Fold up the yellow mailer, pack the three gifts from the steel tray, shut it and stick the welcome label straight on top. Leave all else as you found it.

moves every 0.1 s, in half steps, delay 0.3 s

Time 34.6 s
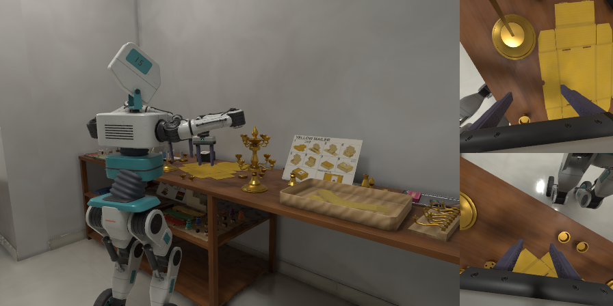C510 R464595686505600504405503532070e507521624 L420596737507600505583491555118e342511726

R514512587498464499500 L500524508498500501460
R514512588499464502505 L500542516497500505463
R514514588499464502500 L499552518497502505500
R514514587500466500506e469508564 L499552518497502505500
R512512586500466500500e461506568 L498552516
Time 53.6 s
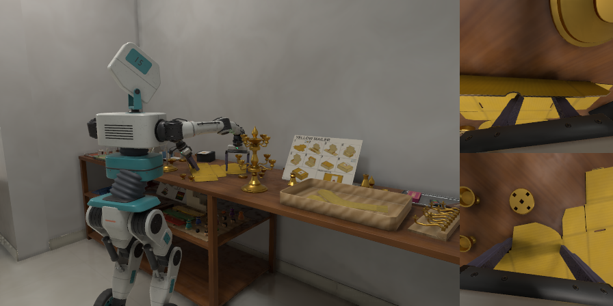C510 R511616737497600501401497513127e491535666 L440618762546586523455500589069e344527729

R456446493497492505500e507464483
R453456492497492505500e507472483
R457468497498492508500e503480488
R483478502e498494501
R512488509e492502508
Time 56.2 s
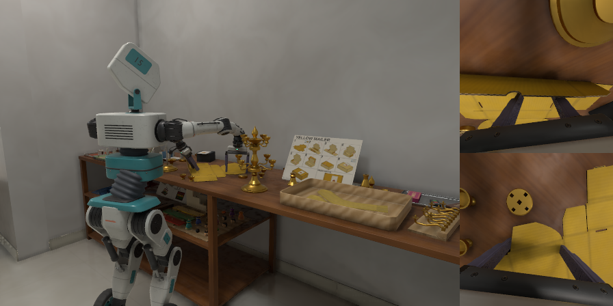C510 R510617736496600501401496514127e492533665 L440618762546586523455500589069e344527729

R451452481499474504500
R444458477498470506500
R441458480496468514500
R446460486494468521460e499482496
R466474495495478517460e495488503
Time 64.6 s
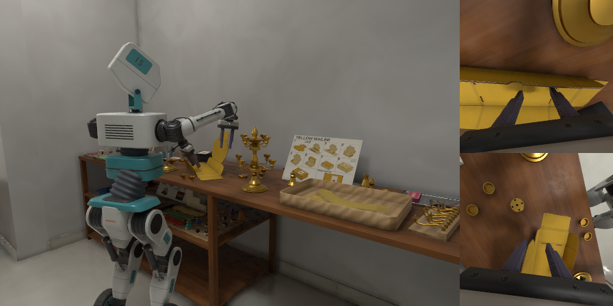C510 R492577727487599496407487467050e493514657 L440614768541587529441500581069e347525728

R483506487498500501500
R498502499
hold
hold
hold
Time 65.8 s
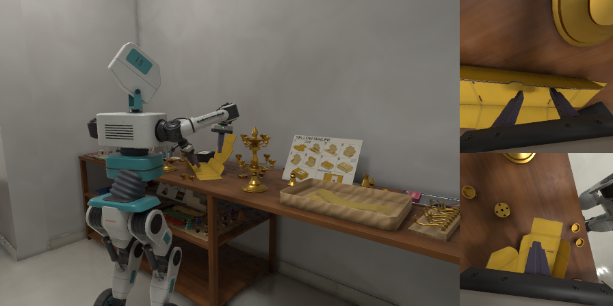C510 R482581717487599495407486467000e500515646 L440614768541587529441500581069e347525727

hold
R500492500e498488499 L500494500e502488499
R500480500e498474499 L500480500e502474499
R500464500e500462500 L500462500e500462500
R500452500e500456500 L500452500e498454499
R500444500e498454499 L500446500e498450499
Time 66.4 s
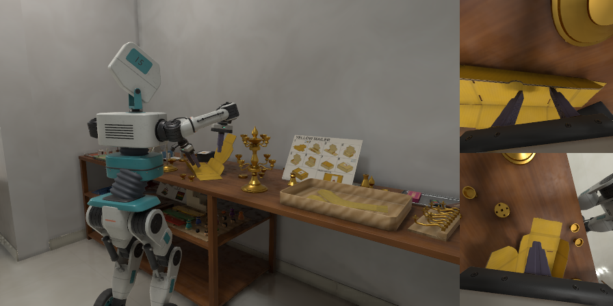C510 R482579717487599495407486467000e500512646 L440612768541587529441500581069e347522727

R500452500e500458500 L500454500e498458499
R500458500e500458500 L500458500e498460501
R500460500e500456500 L500460500e500458500
R500464500e500458500 L500462500e500458500
R500474500e502464501 L500474500e502466501
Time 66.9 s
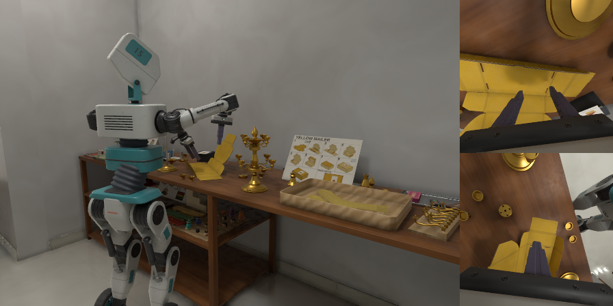C510 R482566717487599495407486467000e500500646 L440599768541587529441500581069e347510727

L500490500
hold
hold
hold
hold
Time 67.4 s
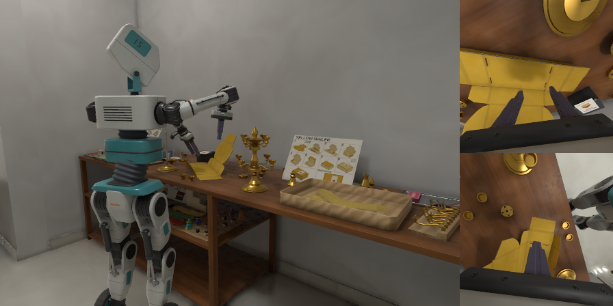C510 R482560717487599495407486467000e500493646 L440594768541587529441500581069e347503727

R474526483511500505500 L502534501499504502500
R448554463521500508500 L504570501497508503500
R438564455524502510500 L504588499497508503500
R435562458524502512500 L504582501499506502500
R432562459524502512500 L501574502499504502500e520552489
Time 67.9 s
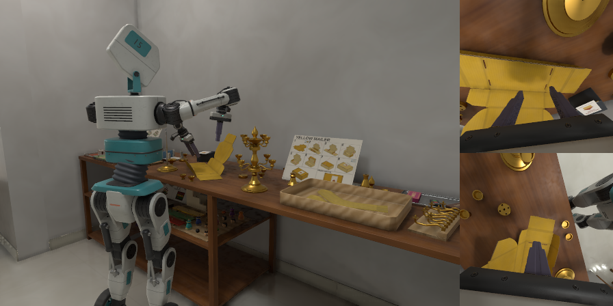C510 R478564715485599500407486466000e502494643 L440599768540587528443500582069e348506727

R432562461522502510500 L502560501e515546490
R428560469520500509500 L500544500e503544495
R423558478518500509500e502520484 L500532500
R419558485514500508500 L498526501
R420560496511500507500 L498526501
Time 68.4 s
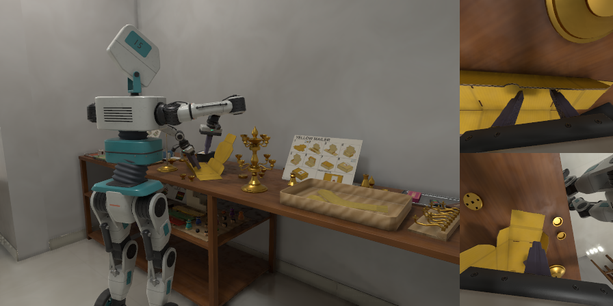C510 R460582704477595522408486465000e508505623 L441618768540588525446500584069e352523726

R432570507509500506500
R445574512507500504500
R465566514
R485550517
R497528512
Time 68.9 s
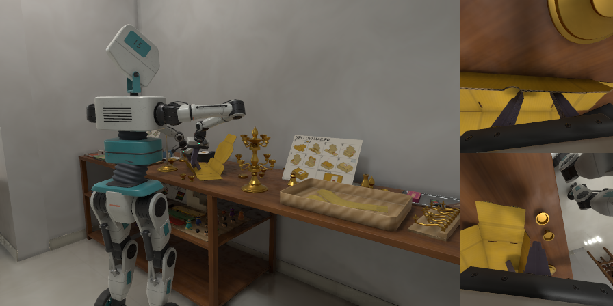C510 R438600702471590534408485463000e508512631 L441619768540588526446500584069e352525726

hold
R503502503
hold
hold
R503502505499500502500
R503506505
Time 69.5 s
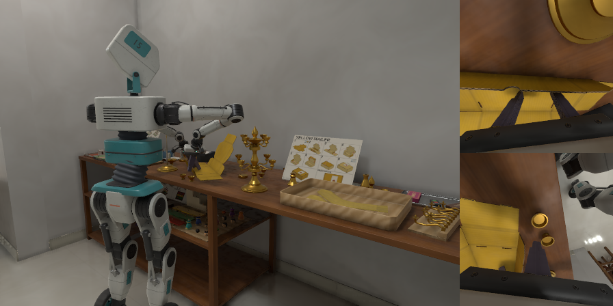C510 R436607703471589535408485463000e507516635 L441619768540588526446500584069e352525726

R499524512e492504521
R494542523500500500500
R491548525
R497542520
R538522520501502498500
R580502525501502496500
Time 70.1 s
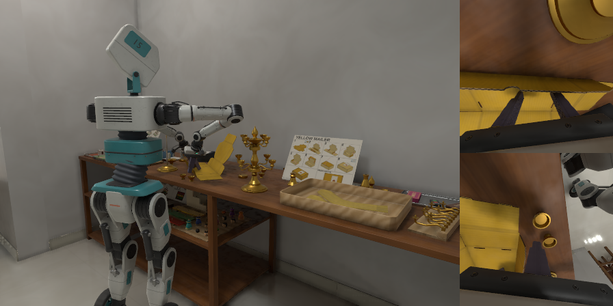C510 R435611706471589535409484463000e506517639 L441619768540588526446500584069e352525725

R586492535501502496500e511492468
R567492543501502496500e503498488
R547496550502504494500
R534496559502504492500
R519502563503504495500
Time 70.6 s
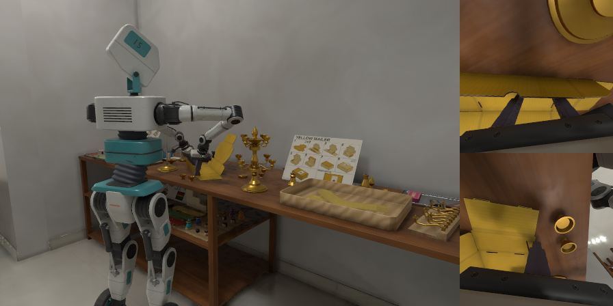C510 R448615713473589536408487464000e506518637 L441619768540588526446500584069e352525725

R501504566505502497500
R483506566505502497500
R467506562507502498500
R449508551e471508554
R440510538504502499500e470506552
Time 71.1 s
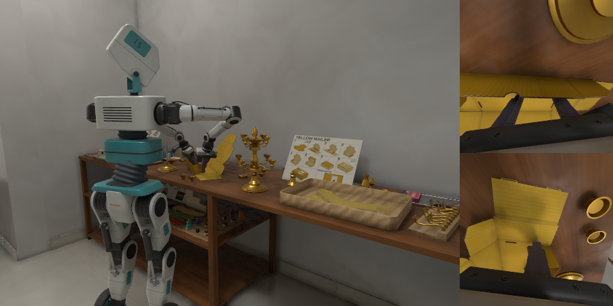C510 R454615727478590539406492466000e504518645 L441619768540588526446500584069e352525725

R461506523504500501500e482506528
R487504509
hold
hold
hold
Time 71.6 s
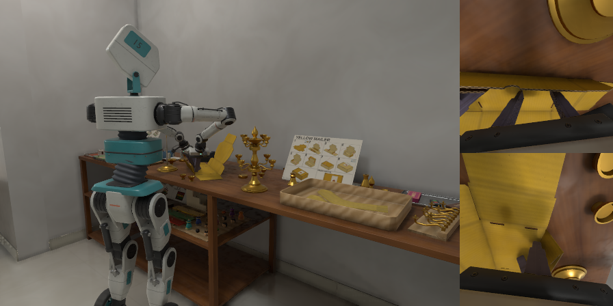C510 R442616738479588543406494466000e497521658 L441619768540588526446500584069e352525726

hold
hold
R502498501498504499500
R513464491496516501500
R525426482494528500500
R531412477494534500500
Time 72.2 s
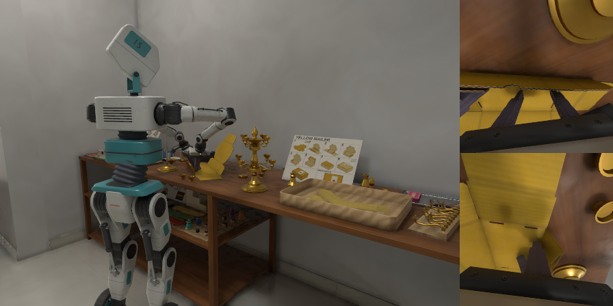C510 R442616738479588543406494466000e497521658 L441619768540588526446500584069e352525726

R531418477493534502500
R532442480495534505500e514466469
R534466480496536507500
R538482483497536510500
R538492483497534510500
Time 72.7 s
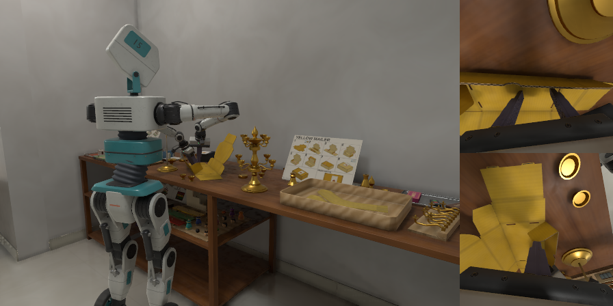C510 R448596732490589543401492493000e501513650 L441619768540588526446500584069e352525725

R538496483500534508500
R535496484500534508500
R535498484499534510500
R537498485499534510500
R537498485502534509500
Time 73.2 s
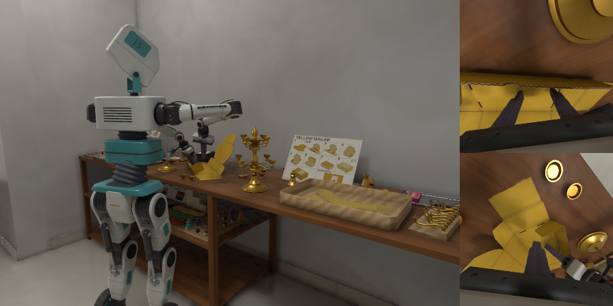C510 R459592726498589545406483529000e506511640 L441619768540588526446500584069e352525726

R537496485502534509500
R537496485500534508500e508496471
R537498485499534510500e504496476
R539502485499534510500
R542506488501534511500
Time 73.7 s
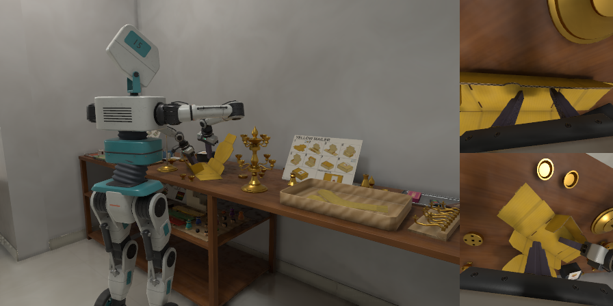C510 R468590721505589546422475557000e508512631 L441619768540588526446500584069e352525726

R549514494501534511500
R556524498503534513500
R560532501503532513500
R563538504503532513500
R562548514503530513500
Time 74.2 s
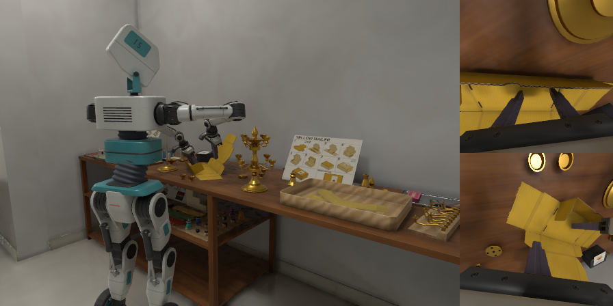C510 R479591718510589545444467576000e509513625 L441619768540588526446500584069e352525725

R558556522503526513500
R540552527502516507500e498508524
R521542528
R507524520
R502512507500500500500
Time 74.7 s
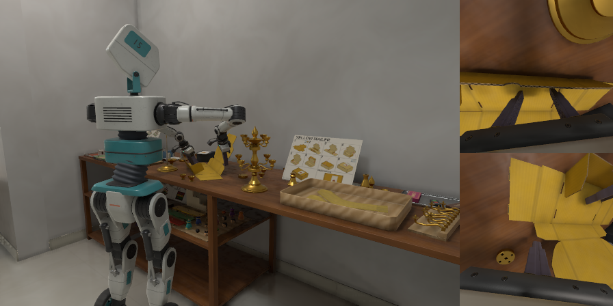C510 R495603720511589545471460587000e509517623 L441619768540588526446500584069e352525726

hold
hold
hold
hold
hold
R503506505
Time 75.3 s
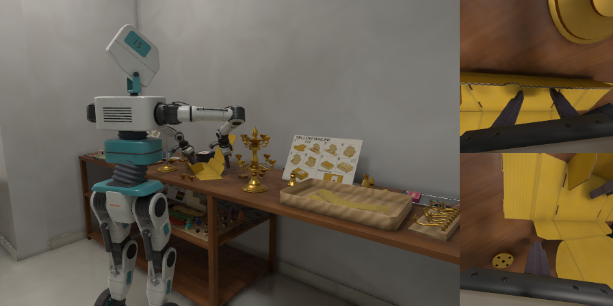C510 R496607723512588545472459587000e509518627 L441619768540588526446500584069e352525726

hold
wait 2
R505524512
R508546523
R508552525
R501542519500502500500
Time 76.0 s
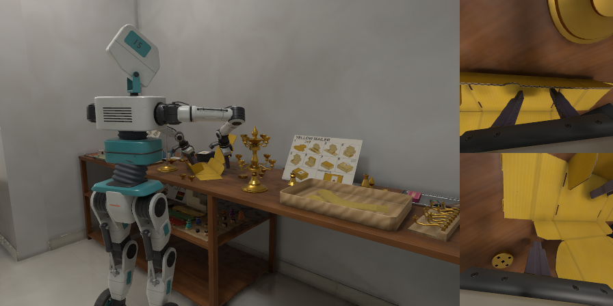C510 R497609724512588545472459587000e508519628 L441619768540588526446500584069e352525725

R473522493501504496500
R439502472503504490500
R416494474501504490500e496504514
R402498495498502493500e488504546
R412496520495500497500
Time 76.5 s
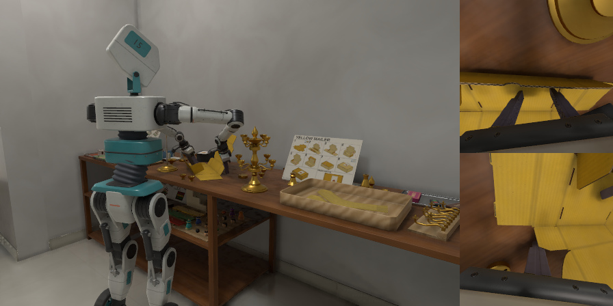C510 R493617725514588545473459587000e507523633 L441619768540588526446500584069e352525726

R429498535490500497500
R450502547
R464504557494500500500
R480506561493498502500
R495506567493498504500
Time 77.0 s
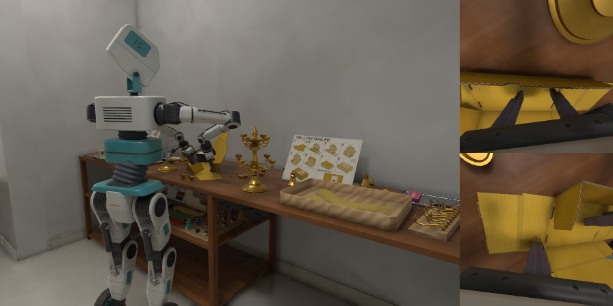C510 R471615728520589542472464589000e503524645 L441619768540588526446500584069e352525725

R515508570495498505500e475498539
R528510565498498501500e476498535
R524506542
R510504515500500500500
hold
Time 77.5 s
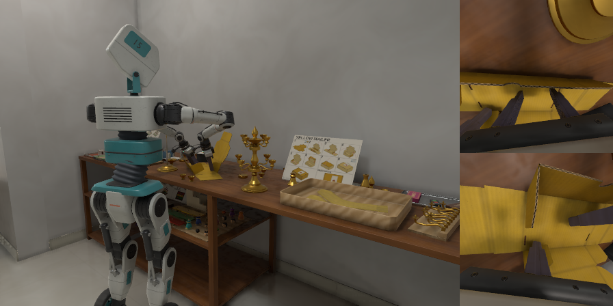C510 R470616744517591537472469591000e495526660 L441619768540588526446500584069e352525726

hold
hold
hold
hold
R499498502 L498522501
R487462493498500499500 L498506501
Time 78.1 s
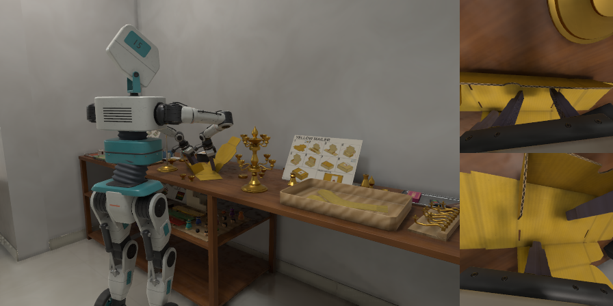C510 R472616747518591537471469591000e493525662 L441619768540588526446500584069e352525726

R476422481498496499500 L496484501499500502495
R475408471495486495500 L486444498
R477412463492476492500 L477410492500502500491
R480432466490468489500e510452486 L467406477499504502500e454410517
R483452471489466489510 L459416458499504504500e454408511
